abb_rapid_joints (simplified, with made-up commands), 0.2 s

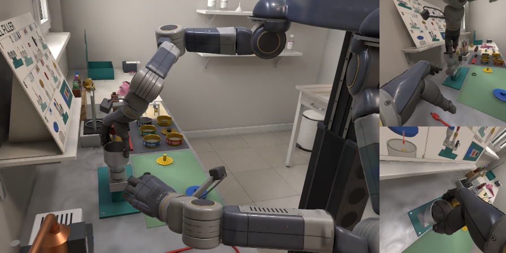R joints 23 84 -102 84 54 -95 121, 548 -156 208, 1 3 -100, 56 -83 -2, 64, tips 14 6 124, 24 85 125, 6 84 125, -10 43 56, -22 42 51. L joints 60 38 -84 83 105 -52 -44, 471 46 175, -13 -66 -74, -67 61 -42, 96, tips 15 12 123, 21 -106 124, 4 -106 125, -13 -107 122, -28 -104 102. Torso joints 648. Base. Camera 582 624 619, -28 -87 -40, -96 28 5
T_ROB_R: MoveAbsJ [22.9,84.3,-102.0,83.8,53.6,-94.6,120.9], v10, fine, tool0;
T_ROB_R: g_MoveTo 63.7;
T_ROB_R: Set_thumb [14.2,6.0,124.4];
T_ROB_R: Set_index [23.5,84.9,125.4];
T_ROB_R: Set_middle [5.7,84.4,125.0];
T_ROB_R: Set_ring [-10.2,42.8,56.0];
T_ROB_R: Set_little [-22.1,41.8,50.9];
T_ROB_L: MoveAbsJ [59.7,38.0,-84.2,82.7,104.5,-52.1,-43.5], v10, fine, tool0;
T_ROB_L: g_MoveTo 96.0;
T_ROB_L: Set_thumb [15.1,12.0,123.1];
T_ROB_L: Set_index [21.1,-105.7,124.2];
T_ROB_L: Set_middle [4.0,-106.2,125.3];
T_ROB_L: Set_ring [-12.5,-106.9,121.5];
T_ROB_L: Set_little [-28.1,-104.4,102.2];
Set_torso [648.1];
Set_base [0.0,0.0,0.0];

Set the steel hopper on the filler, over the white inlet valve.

T_ROB_R: MoveAbsJ [21.9,84.0,-101.6,82.2,54.3,-95.8,121.5], v40, fine, tool0;
T_ROB_R: g_MoveTo 48.7;
T_ROB_R: Set_thumb [18.9,43.8,117.5];
T_ROB_R: Set_index [22.0,65.4,123.3];
T_ROB_R: Set_middle [5.7,67.2,121.8];
T_ROB_R: Set_ring [-10.6,42.3,55.7];
T_ROB_R: Set_little [-21.6,41.8,50.8];
